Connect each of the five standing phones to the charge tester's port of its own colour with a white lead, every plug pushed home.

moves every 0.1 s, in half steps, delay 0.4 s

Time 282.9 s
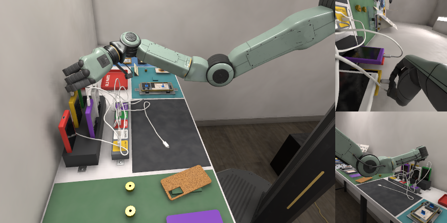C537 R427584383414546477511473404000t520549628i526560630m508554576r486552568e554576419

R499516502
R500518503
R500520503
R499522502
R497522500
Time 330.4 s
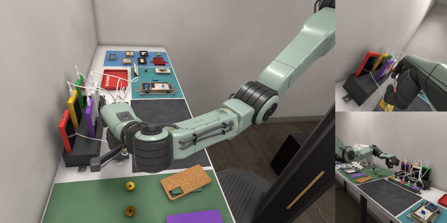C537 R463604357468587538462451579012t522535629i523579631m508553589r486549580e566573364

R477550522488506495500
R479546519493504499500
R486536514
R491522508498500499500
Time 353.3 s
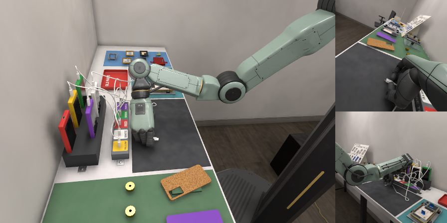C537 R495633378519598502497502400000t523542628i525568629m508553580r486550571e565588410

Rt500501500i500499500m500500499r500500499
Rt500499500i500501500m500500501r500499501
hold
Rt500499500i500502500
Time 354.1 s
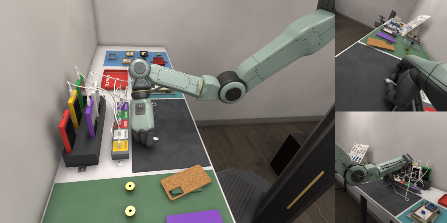C537 R495633378519598502497502400002t523540628i525569629m508553580r486550571e565588410

Rt500500501i499502501m500499504r500499504
R500498500i499502501m500499506r500499506
R500494500m500500506
R500488500m500500503r500500503
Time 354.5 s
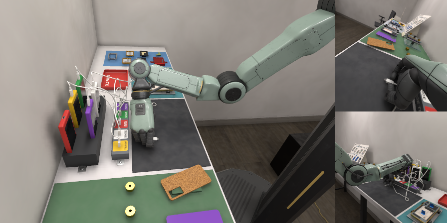C537 R495633378519598502497502400006t522538628i525572629m508553580r486550571e565588410

R500476500m500500503r500500502
R500468500r500500502
R500478500m500501502
hold
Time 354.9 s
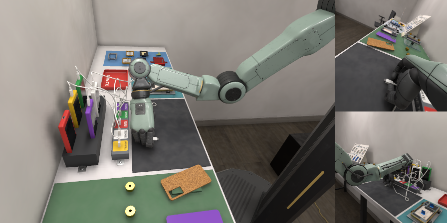C537 R495632378519598502497502400006t522538629i524574630m508552587r487549577e565588410

R502500501
Rm500500501
R500500500501500498500t500499500i500501500
R500504500508504491500
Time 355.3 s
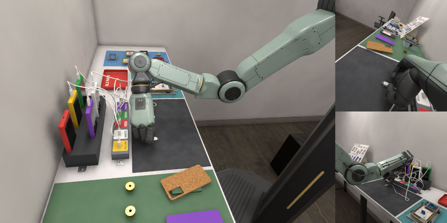C537 R495627378519598502497502400006t522538629i524574630m508553589r487549579e564588410

R500508500514508483500i500501500
R500512500517508483500
R497514500514506486500
R499516502508502491500
R500514500504502495500
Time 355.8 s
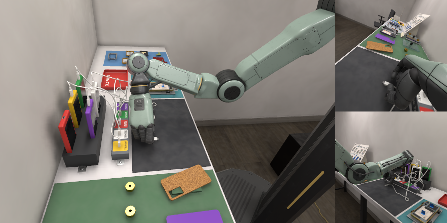C537 R496628378526596506495508400007t522537629i524575630m508552590r487549579e562585409

R500512500
R500508500
R500504500
hold
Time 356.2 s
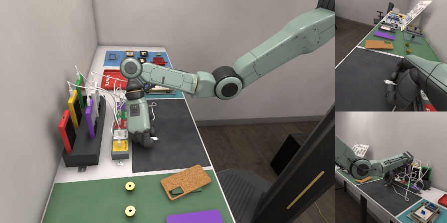C537 R496631378534593512493516402007t522537629i524575630m508553590r487549579e559582407

hold
Rt500504500i500498501
Rt500505500i500496501
hold
Rt500503500i500495500
Rt500498500i501495500
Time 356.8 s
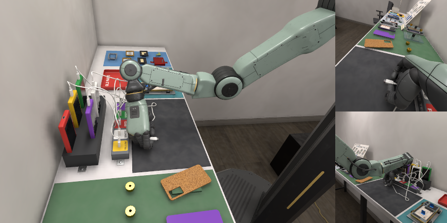C537 R496632378534593512493516402006t522538629i524575630m508552590r487549579e559582407

Ri501495500
Rt500500499i500500499
R502502501t500504498i500499499m500500498r500500499
Rt501505498m500499496r500500496
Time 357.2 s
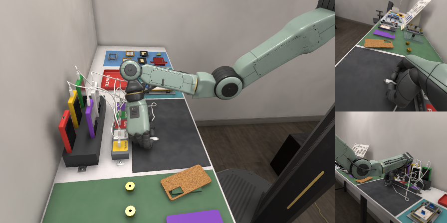C537 R496632378534593512492516402000t522542629i524570631m508552590r487549579e559582407

hold
Ri500498499m500500496r500500496
Rt500504499m500500496r500501497
hold
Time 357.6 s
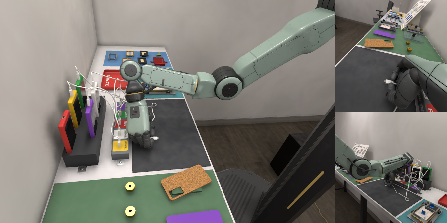C537 R496632378534593512492516402000t522541628i525569630m508552588r487549578e559583407

Rt500505498i500497499m500500497r500501498
R500500500i501496499m500501497r500501497
R500498500t501506497i501495498m500500497r500501497
R500494500t501506498i501496498m500500497r500501497
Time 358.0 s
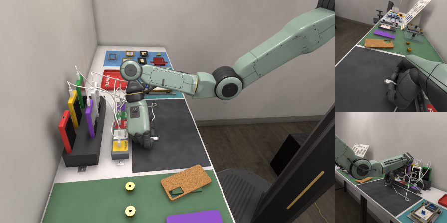C537 R496632378534593512493516402000t522542628i524569630m508552583r486550573e559583407

R500490500t501504499i500498499m500501497
R500484500t501503499m500501499
R500480500m500500501r500499501
R500480500m500500502r500499502
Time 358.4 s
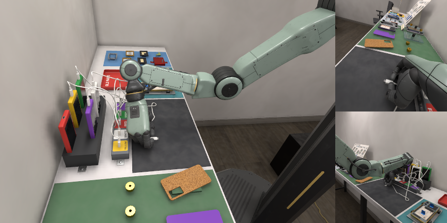C537 R496632378534593513492516402000t522542628i525569630m508552579r486551570e559583407

R500484500t500502499m500500502
R500490500
hold
hold
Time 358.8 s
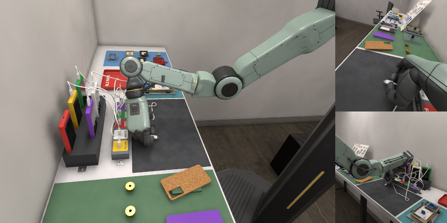C537 R496628378534593512492516402000t523542629i524569631m508553579r486550570e559582407

hold
R504496485498510499500t500503498i500496498
R507490469494522498500m500500499r500500499
R511488458493536496500i501496498m500500498r500501499
R513488449491548495500t501505498r500501498
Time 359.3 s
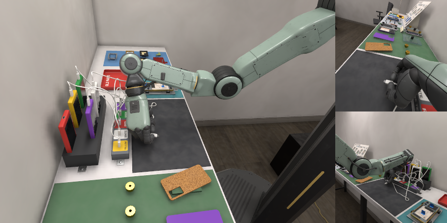C537 R496627378534593513492516402000t523542629i524569631m508553580r486550571e559582407

R516492446488554495500i501496498m500501498
R516496446485558496500i501495498m500501498r500501498
R516498446487562494500t501506497i501494497
R516500446487562494500t501507497i501493497
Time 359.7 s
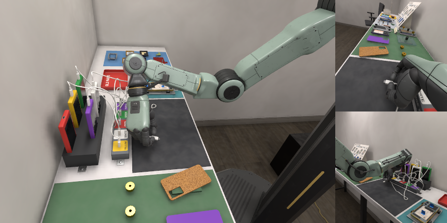C537 R497625370537593501472513405000t522542628i524569630m508553579r486551570e565588406

R517504444485560496500t501508497i501492496
R519510443487560494500t501509496
R521516440488552495500m500500499
R522520438490542497500
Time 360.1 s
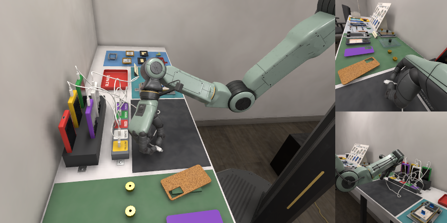C537 R501623357535590476433506426000t523542628i525569631m508554576r486552568e581599405

R518522450494526498500
R514520465
R507512482t501508496i501493496
R502504494t501505498i501495498r500500499
